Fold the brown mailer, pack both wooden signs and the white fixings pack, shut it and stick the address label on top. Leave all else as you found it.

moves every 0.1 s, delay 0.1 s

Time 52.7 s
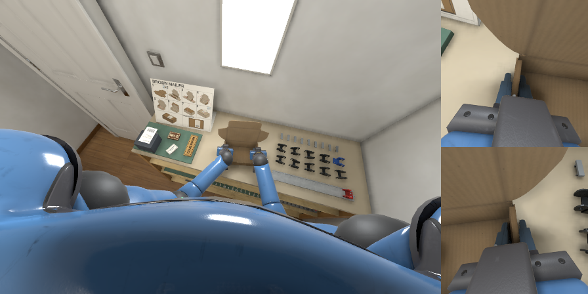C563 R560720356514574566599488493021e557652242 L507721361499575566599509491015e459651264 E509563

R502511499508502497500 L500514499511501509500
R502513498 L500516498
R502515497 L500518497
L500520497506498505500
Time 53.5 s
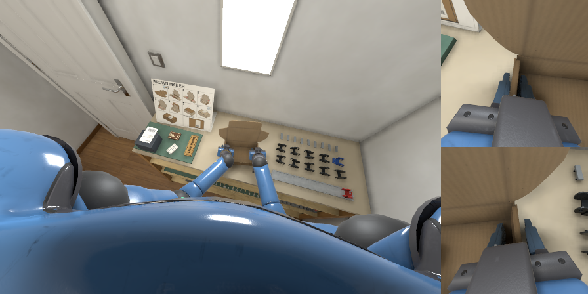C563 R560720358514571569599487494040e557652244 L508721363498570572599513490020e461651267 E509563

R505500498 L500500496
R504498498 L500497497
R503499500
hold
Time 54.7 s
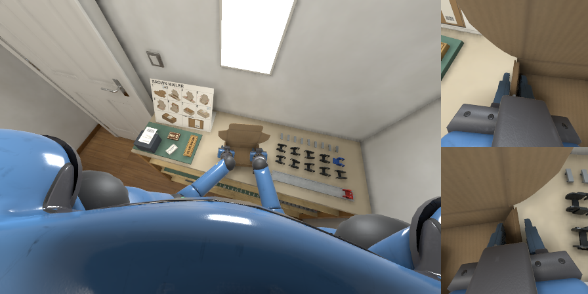C563 R560714353516569571599486491040e556652234 L507715357495568573598517491020e456651260 E509563

R509458487500491498500 L482463482493500500534
R520465492499484496500 L465473485486501500500
R527477499498479494500 L456485490482501500500
R529488503498478493500 L452495494480501499500
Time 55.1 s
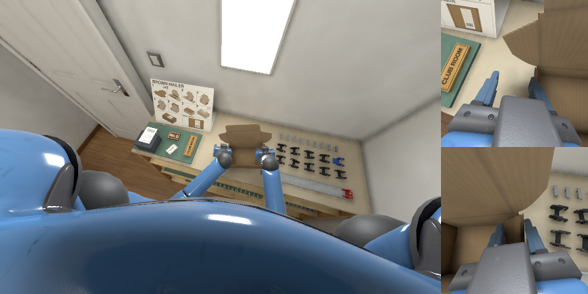C563 R564697348509569572598483504040e556651227 L499699351495575566598516489060e449652253 E509563

R531491504498476493500 L449500500479502499500
R533489503497473493500 L444501509476502499500
R536488503498471492500 L443503519474502499500
R537488502498471492500 L447506529475502499500
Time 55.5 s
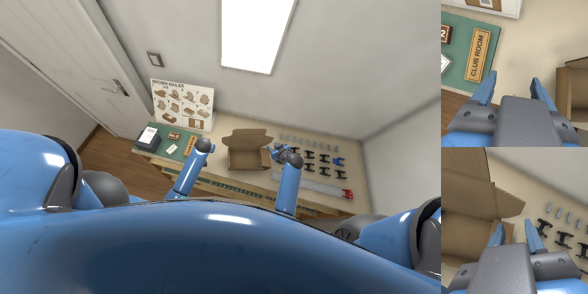C563 R578691349489572569588475540040e555652234 L477698350497592538598510482068e450652253 E509563

R533490502498474493500 L453512533478502500500
R525493501498480494500 L461521528484501500500
R515495500499487496500 L471526518490500500500
R506497499 L481523508
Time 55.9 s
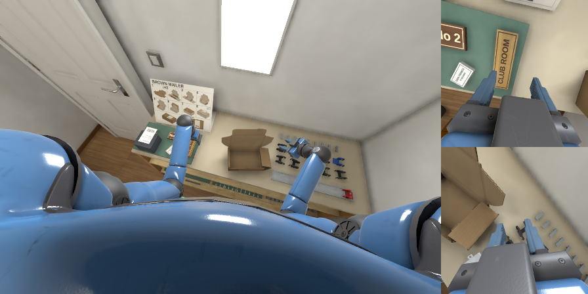C563 R592687349472575560564468570040e563651248 L456704361500600507597502477068e451649277 E509563

L490516502499500501500
hold
hold
hold
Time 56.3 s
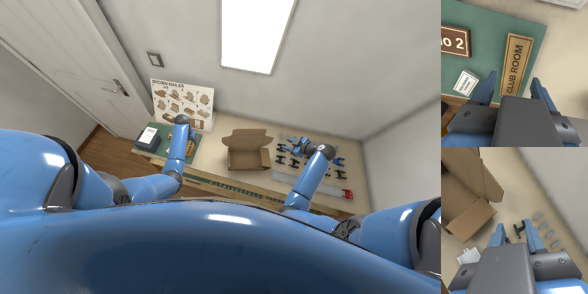C563 R594686350470576558560467573040e566651251 L451711364499600503597502477068e450647283 E509563

L500501501
hold
hold
L499499498
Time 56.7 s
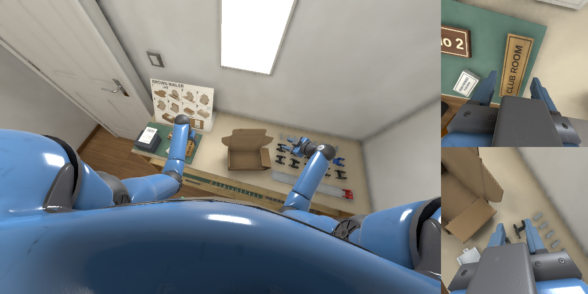C563 R594686349470576558560467573040e565651250 L451711364499600503597502477068e450647283 E509563

R499500498 L499498496
hold
hold
hold
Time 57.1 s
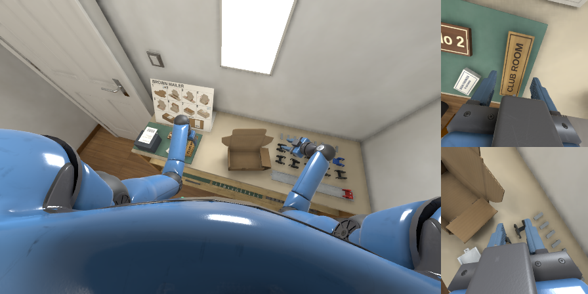C563 R593686349470576558560467573040e565651250 L451711363499600503597502477068e450647282 E509563

R497502500498503504505 L508497492503499500472
R495504499497507509500 L517492482506499500500
R493505498497511513500 L526487471510498500500
R491506496496514515500 L533482463513497501500
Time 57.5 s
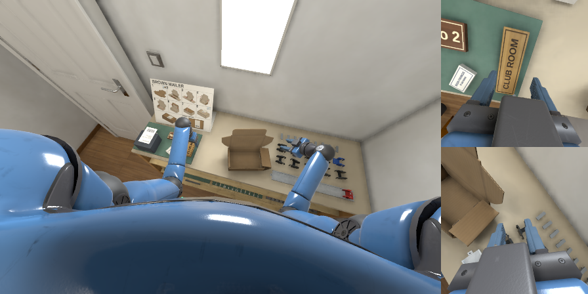C563 R592687349468575558566473570040e565651249 L455709359499600507598503478068e451649275 E509563

R490507496496515517500 L538481458515497501500
R490507498496515517500 L541481458516497500500
R490507499495514517500 L546484466517496500500
R490507499495514517500 L552489476519495501500
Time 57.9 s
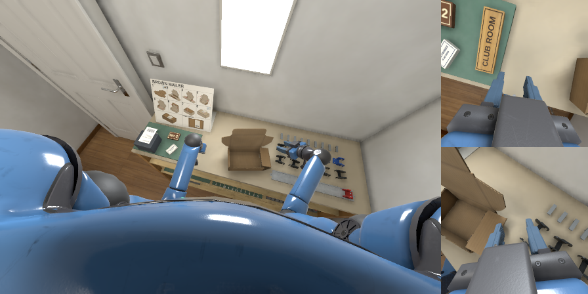C563 R588690348464570561584496555045e563651248 L470701343497596529598508484040e449652251 E509563

R491508499496515517500 L558495490521495501500
R491508499496515517500 L562500501522495501500
R491507499495514517500 L563504507522496501500
R492507499495514516500 L560507509520496500500
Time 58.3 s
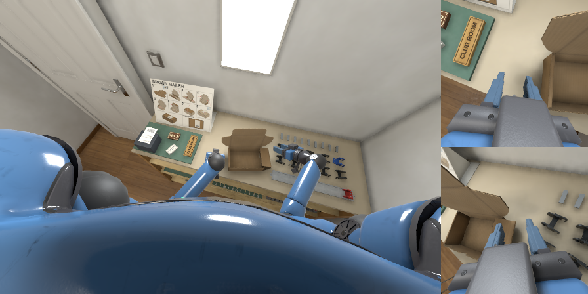C563 R584693348460565565591522534045e561652244 L495698337491582556599514495040e444652248 E509563

R492507498496514516500 L540517510514497500500
R491508498496514517500 L519529512507499500500
R489512498496513515500 L505535513
R488517499497511512500 L499534513
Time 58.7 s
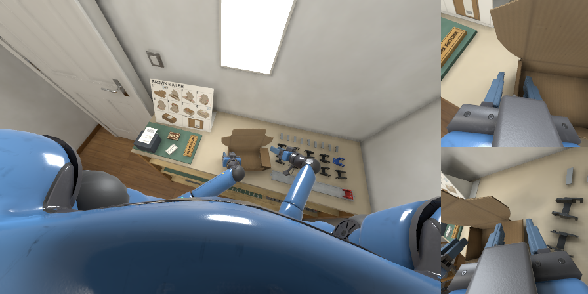C563 R580697347459559569587547512045e558652241 L512706342488568573599515503040e454652256 E509563

R491518500498506507500 L498529511
R494515500 L499523508
R498509500 L499518504
L500513501
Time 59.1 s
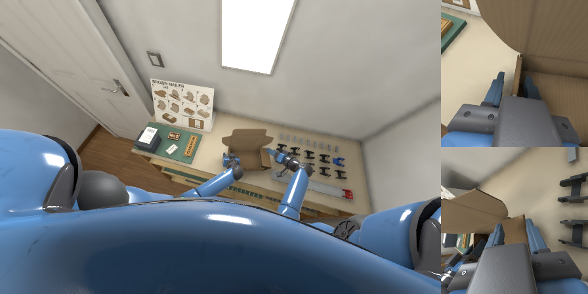C563 R576704347459557571582557501045e558652240 L513719346488568573599515502040e459651260 E509563

L498512500
R500500502500501500500
L497509500502499501500
R501501502500500500500
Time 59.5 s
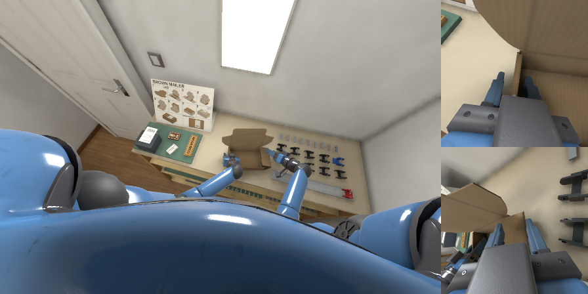C563 R576705347459557572582557501045e558652241 L514720348489570571599514501040e460651262 E509563

hold
R501500501
hold
hold
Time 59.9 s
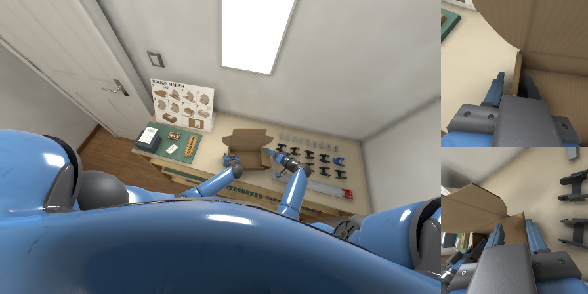C563 R576705347459557572582557502045e558652240 L514720347490570570599513501040e460651262 E509563

R501501502
R502501502
hold
hold
hold
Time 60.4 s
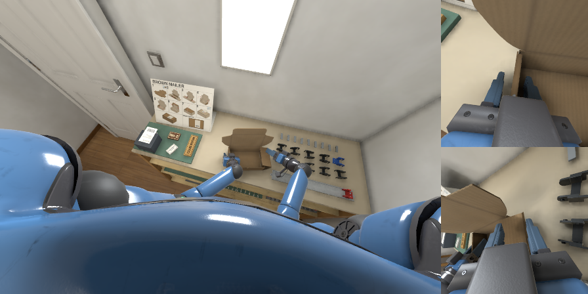C563 R577705347460557572582557502045e558652241 L514720347490570570599513501040e460651262 E509563

R500508504 L497509503504499502480
R498515506 L497510505
R498517505
R498514503
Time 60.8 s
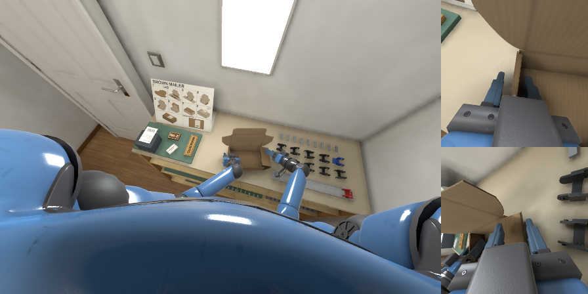C563 R576708349459556572582557502045e559652243 L514720348490570570599514501040e461651263 E509563

R494508503 L497510505
R489501503
R485498502
R485497502
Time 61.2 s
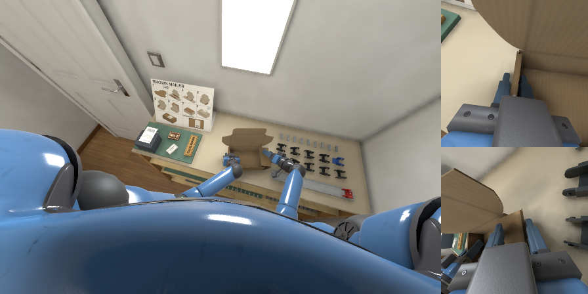C563 R572710349460556572582557502045e559652242 L514720348490570570599514501020e460651263 E509563

R485498503500500498500
R485499503500500496500
R486502502499500493500
R488504502499500490500
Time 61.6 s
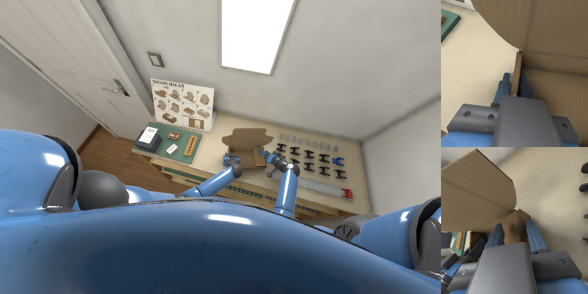C563 R565709349463558572585553501045e556652238 L514720348490570570599514501020e460651263 E509563

R493506502499500486500
R495508502499500484500
R496510502499500483500
R497511502499500483500
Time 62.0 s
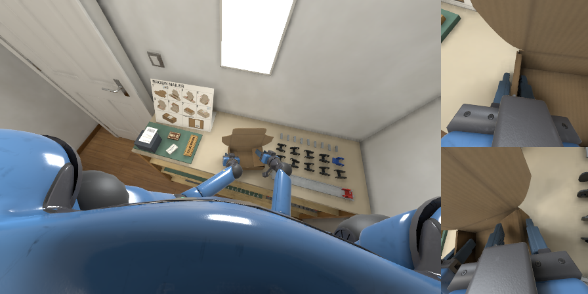C563 R563710349478565573595531501046e555652234 L513720348490570570599514500020e460651263 E509563

R498512503499500484500
R499512503499500484500
R501513503499500484500
R503513503499500485500
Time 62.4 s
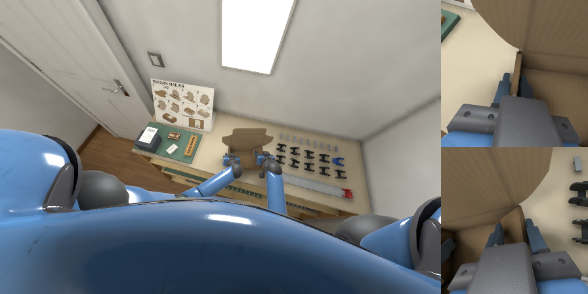C563 R563713349496568573600505500045e556652231 L514720348490570570599514500020e460651263 E509563

R504513503499500486500
R506512504499500489500
R507509506499500494500
R507505507
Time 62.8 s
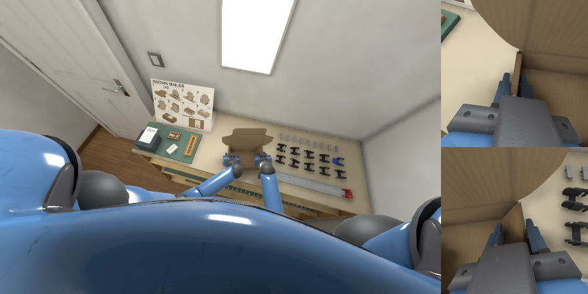C563 R565718349509568572599486500045e557652232 L514720348490570570599514500020e460651263 E509563

R508505506
R509507504500500500500
R507511503
R505514503
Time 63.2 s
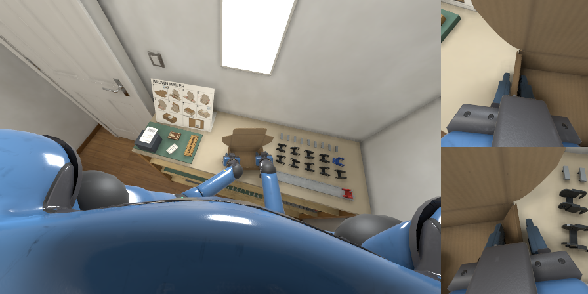C563 R568719351510568572599485500045e557652234 L514720348490570571599514501020e461651263 E509563

R504514503
hold
hold
hold
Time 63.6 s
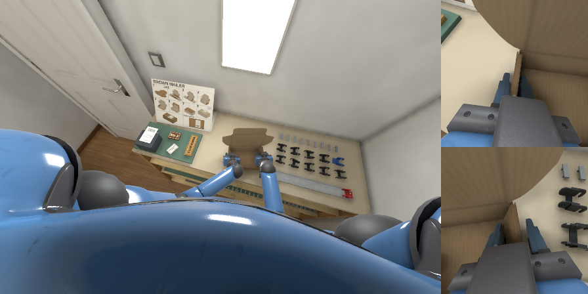C563 R568720351512569571599485498045e557652235 L515720349490570571599514501020e462651264 E509563

R503511503501498501495
hold
hold
hold
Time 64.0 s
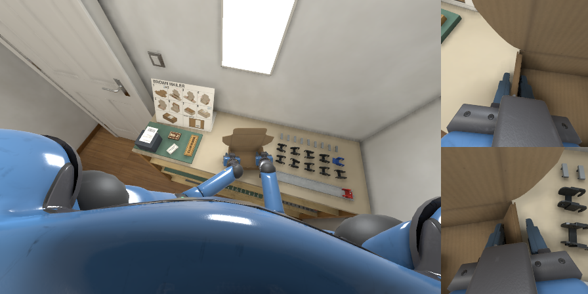C563 R568720351512570571599484498040e557652235 L515720349490570571599514501020e462651264 E509563

R503511503502497502495
hold
R503511503502497501495
hold
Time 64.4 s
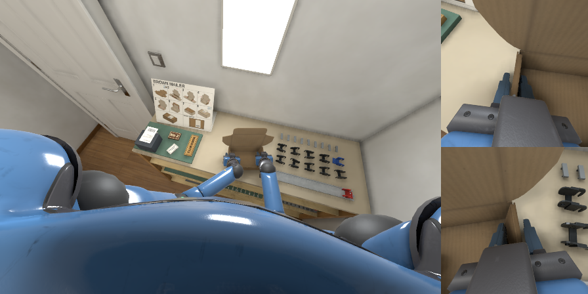C563 R568720351513569571599484498031e558652235 L515720349490570571599513501020e462651264 E509563

R503511503502497502495
hold
R502512503502497501495
hold
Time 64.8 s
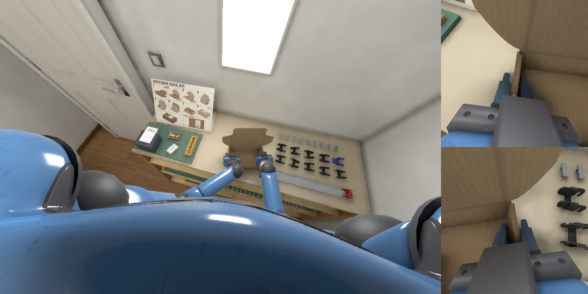C563 R568720351513569571599485498024e557652235 L515720349489570571599514501020e462651264 E509563

R501511503502497501495
hold
R502512503502498501495 L498509505
R502514503 L498508505
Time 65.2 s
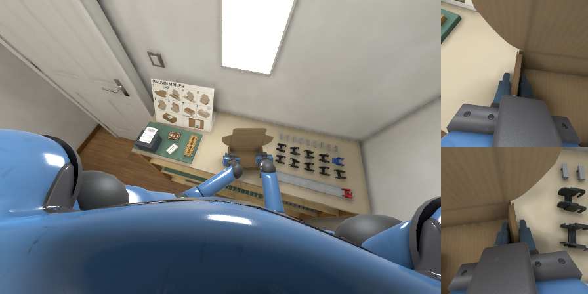C563 R568720351511569571599485499020e557652235 L514720349489570570599514501020e461651264 E509563

R501515503502499500495 L498507505
R501516503 L498507505
R501517503
R501519503501499500500
